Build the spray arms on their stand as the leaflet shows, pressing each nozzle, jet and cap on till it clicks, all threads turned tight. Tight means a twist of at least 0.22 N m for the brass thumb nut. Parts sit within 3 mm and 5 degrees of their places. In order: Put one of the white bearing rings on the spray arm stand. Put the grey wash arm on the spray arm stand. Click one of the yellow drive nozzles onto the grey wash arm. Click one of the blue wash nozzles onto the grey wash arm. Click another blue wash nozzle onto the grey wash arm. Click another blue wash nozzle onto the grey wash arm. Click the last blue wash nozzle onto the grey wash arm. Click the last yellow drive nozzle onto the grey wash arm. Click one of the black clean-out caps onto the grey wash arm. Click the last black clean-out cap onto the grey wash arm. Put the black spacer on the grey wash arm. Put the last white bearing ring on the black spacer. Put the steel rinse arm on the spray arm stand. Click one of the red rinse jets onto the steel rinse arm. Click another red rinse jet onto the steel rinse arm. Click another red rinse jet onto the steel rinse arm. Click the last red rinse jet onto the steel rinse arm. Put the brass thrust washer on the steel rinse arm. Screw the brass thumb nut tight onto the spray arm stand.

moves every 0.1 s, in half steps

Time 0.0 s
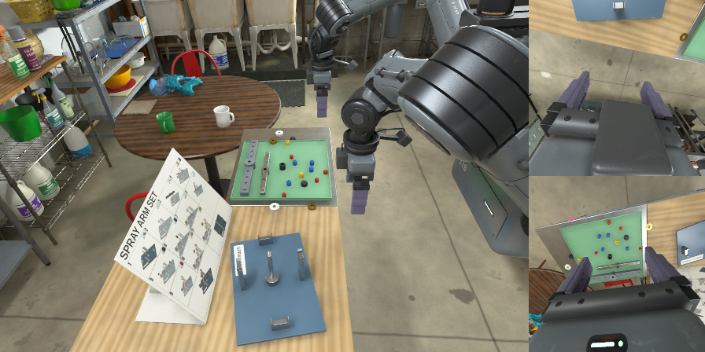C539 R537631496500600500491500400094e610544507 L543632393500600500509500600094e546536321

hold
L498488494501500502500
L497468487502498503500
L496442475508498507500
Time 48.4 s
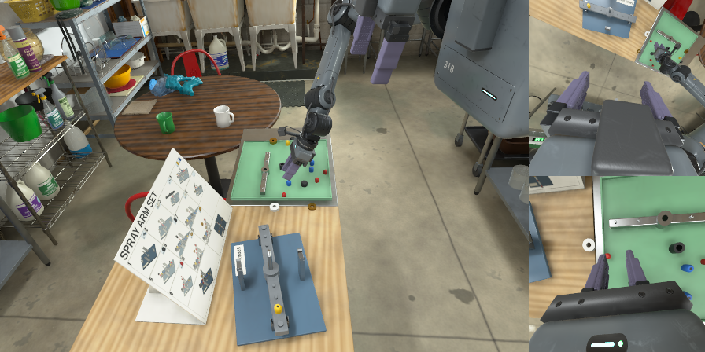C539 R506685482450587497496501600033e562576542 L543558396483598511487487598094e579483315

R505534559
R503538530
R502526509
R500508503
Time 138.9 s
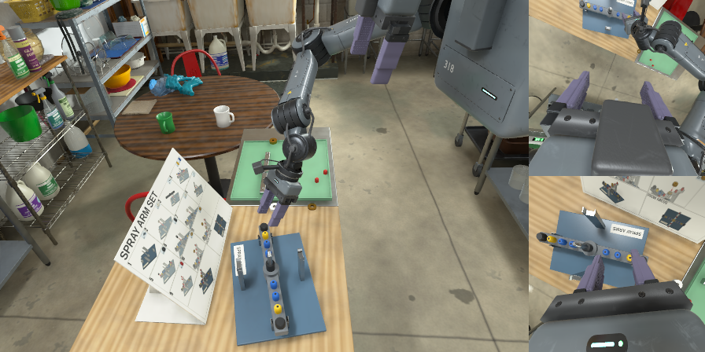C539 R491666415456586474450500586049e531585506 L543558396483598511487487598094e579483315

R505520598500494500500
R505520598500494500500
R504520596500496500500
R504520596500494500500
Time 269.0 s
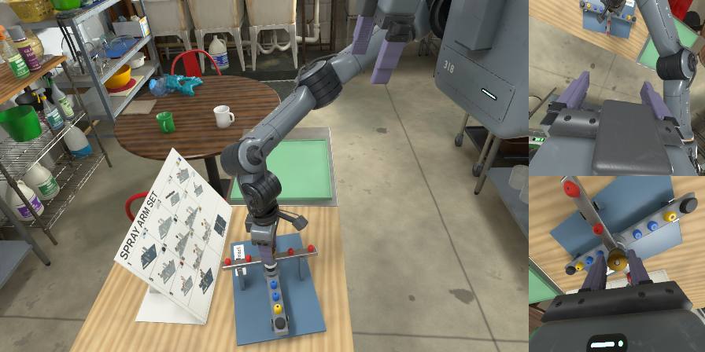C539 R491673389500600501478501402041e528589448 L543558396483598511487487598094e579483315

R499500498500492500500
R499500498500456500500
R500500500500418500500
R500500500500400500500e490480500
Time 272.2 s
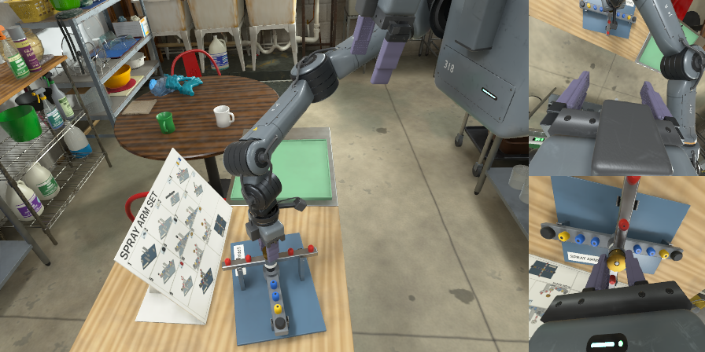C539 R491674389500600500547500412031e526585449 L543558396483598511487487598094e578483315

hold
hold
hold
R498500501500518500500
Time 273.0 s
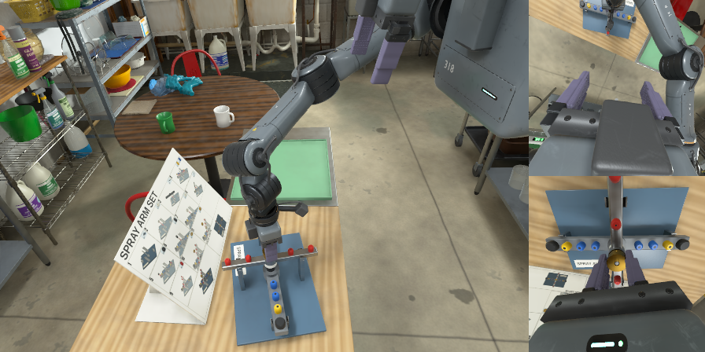C539 R491674389500600501529500404031e527585448 L543558396483598511487487598094e578483315

hold
R498500501500504500511
hold
hold
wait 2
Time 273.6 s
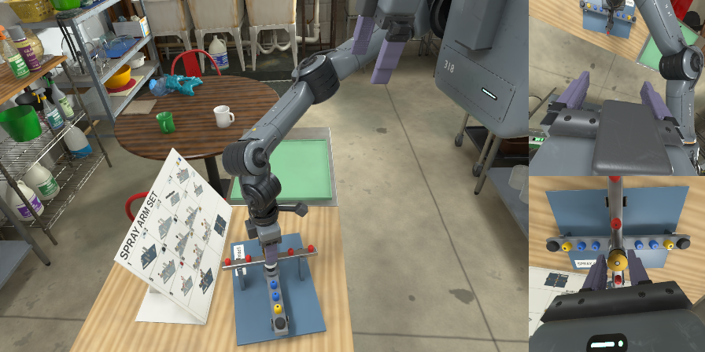C539 R491674389501600501528501404042e527585448 L543558396483598511487487598094e578483315

hold
hold
hold
hold
R502478499e491484505
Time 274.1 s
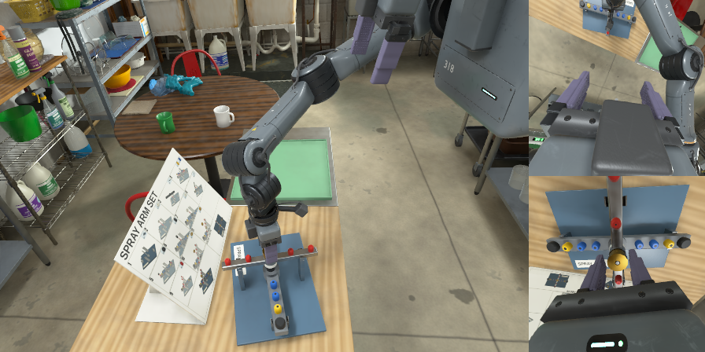C539 R491673389501600501527500404042e527586448 L543558396483598511487487598094e578483315

R503454500e481464515
R506432508e474450528
R521422517e472442545
R541426529e471440558
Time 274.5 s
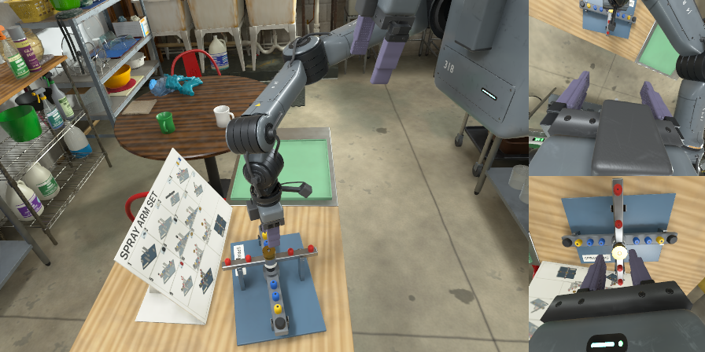C539 R494658391500600500527500404042e521576454 L543558396483598511487487598094e579483315

R556436543e476440570
R566444550e480434569
R565452548e487434561
R554464539e493446546
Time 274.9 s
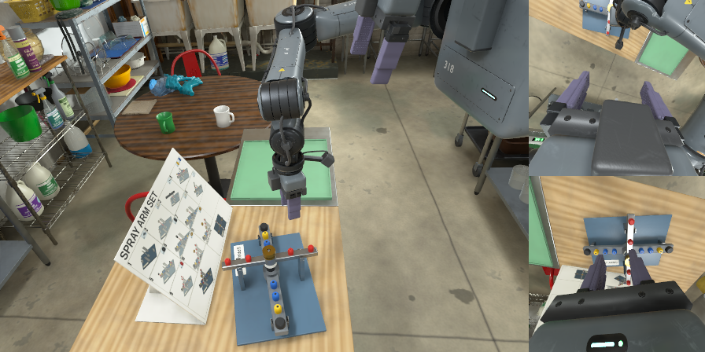C539 R506647400500600501527501404042e517562469 L543558396483598511487487598094e579483315

R539474528e496458528
R521486514e498474514
hold
hold
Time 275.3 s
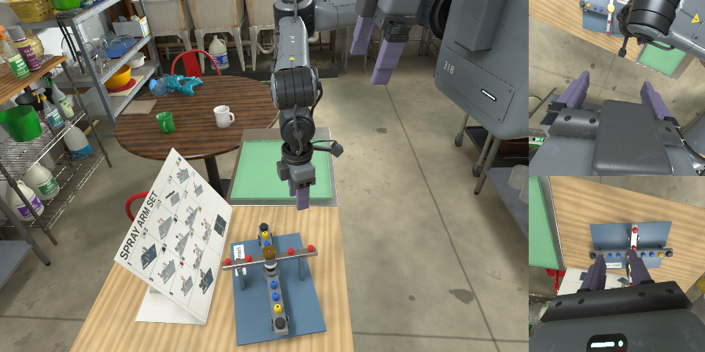C539 R512644404500600501527501404042e516556473 L543558396483598511487487598094e579484315

R499498498
hold
R500500500
hold
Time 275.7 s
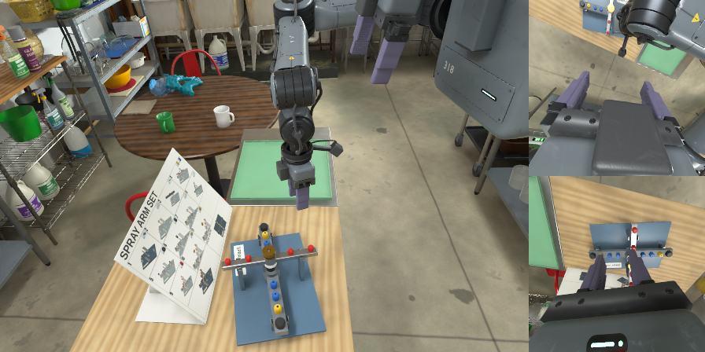C539 R512644404500600501527500404042e516556473 L543558396483598511487487598094e579484315

hold
hold
hold
hold
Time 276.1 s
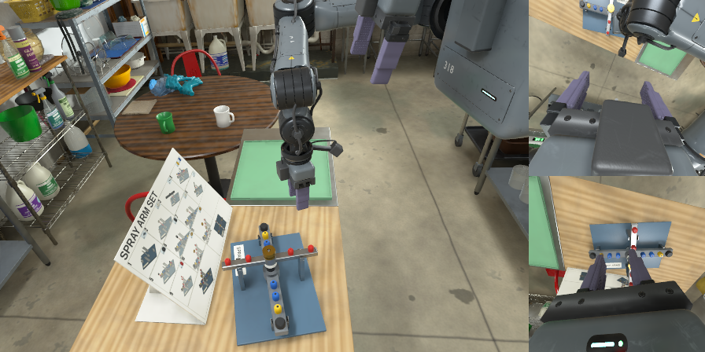C539 R512644404500600501527500404042e516556473 L543558396483598511487487598094e579484315

done
